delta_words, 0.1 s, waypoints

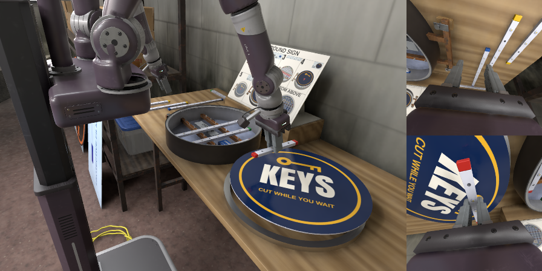R 227 393 691, 26 95 16, -50 0 86, 17. L -176 392 1243, 31 93 19, -51 0 86, 50. Base. Camera 530, 1 46 89, 100 -2 0

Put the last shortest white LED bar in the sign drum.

R left 10 away 10 tipaway 0 close 17 L left 10 down 5 away 10 tipaway 0 B500500500
